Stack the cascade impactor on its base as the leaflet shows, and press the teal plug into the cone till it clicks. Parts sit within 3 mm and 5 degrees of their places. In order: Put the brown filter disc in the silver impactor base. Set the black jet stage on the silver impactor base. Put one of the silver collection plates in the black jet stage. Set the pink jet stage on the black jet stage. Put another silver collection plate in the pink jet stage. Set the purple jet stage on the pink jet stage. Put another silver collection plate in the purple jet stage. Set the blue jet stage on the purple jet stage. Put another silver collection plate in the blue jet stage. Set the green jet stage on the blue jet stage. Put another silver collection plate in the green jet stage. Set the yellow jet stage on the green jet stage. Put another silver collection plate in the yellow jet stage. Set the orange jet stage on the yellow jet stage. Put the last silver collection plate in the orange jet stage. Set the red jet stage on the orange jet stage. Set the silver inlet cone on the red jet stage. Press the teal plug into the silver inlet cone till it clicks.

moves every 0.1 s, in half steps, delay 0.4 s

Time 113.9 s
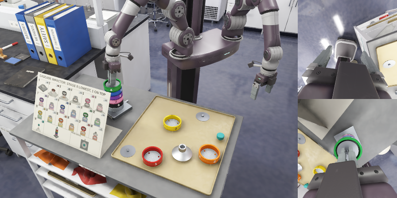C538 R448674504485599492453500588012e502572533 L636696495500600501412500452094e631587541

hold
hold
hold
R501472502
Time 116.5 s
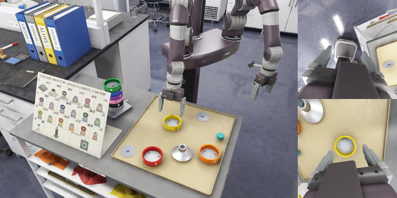C538 R520700469490597479408499539094e532581513 L636696495500600500412500452094e631587541

hold
hold
hold
R497514502
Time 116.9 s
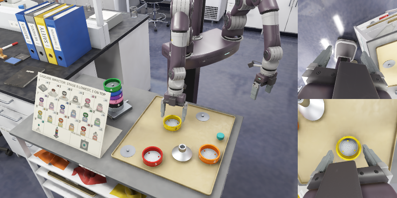C538 R522705468491597478407500537094e533587511 L636696495500600500412500452094e631586541

R494530502
R497536502
R501532502
R501518502
hold
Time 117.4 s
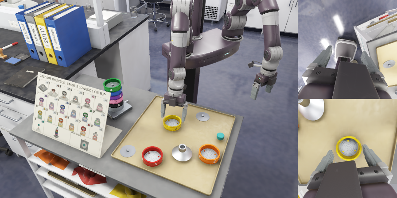C538 R522707468491597478407500537094e532588510 L636696495500600501412500452094e631587541

hold
hold
R502498503500500500486
hold
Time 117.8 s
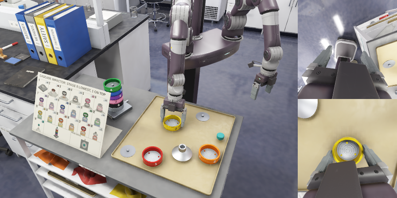C538 R521714468491597478407500537094e532595510 L636696495500600501412500452094e631587541

hold
hold
R499494503
R499480503
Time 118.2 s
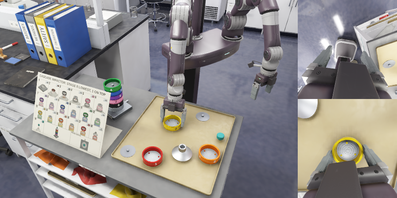C538 R521714468491597478407500537094e532595510 L636696495500600501412500452094e631587541

R500460500
R500440500
R501430502
R501452502
R501480502
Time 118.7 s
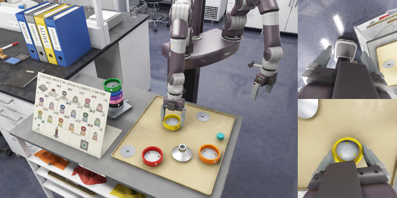C538 R521712468491597478407500537089e532594510 L636696495500600501412500452094e631587541

hold
hold
R498474501
R493448504
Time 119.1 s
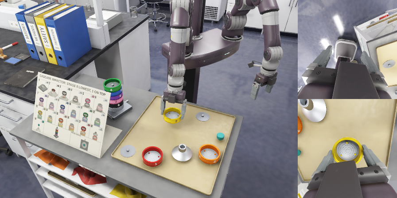C538 R521701468492597478407500537089e532583511 L636696495500600501412500452094e631586541

R479428511499506503500
R462418519499512503500
R443420529500516500500
R427434537500520500500
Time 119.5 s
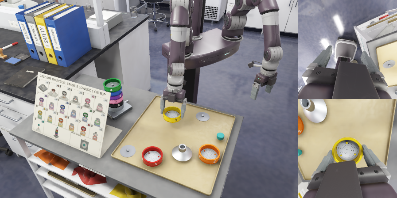C538 R521698468492597478407501537089e532581511 L636696495500600501412500452094e631587541

R417450541501522502500
R412460544501524502500
R409464546501526502500
R408466549501526502500
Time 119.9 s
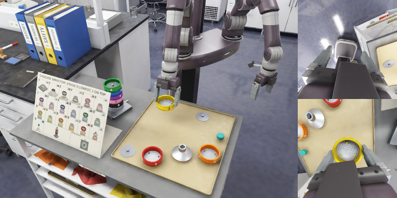C538 R512683473490597478411501545089e530570520 L636696495500600501412500452094e631587541

R407466547499526503500
R407466547499526503500
R407466547501526502500
R410468548501526502500
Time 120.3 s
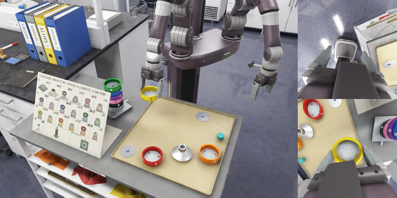C538 R493675482487597481420501560089e526566529 L636696495500600501412500452094e631587541

R408466549501526502500
R408466549501526502500
R410472548500524504500
R416480544500522504500
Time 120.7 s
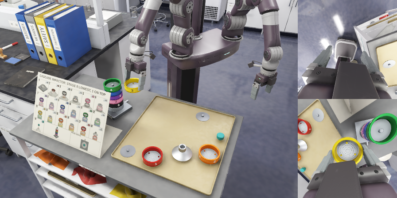C538 R474669491484597484433501574089e520565534 L636696495500600501412500452094e631587541

R439494534501518502500
R463508521501512502500
R483508511
hold
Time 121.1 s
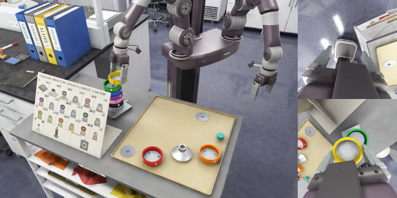C538 R455663501480597487447500585089e514565537 L636696495500600501412500452094e631587541

hold
hold
hold
R504512502
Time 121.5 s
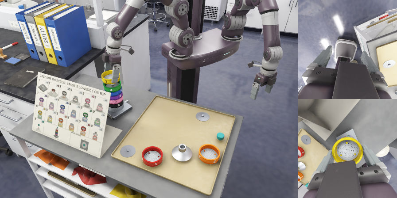C538 R447665504479597489453500588089e509567537 L636696495500600501412500452094e631587541

R505528504
R504528502
R504520502
hold
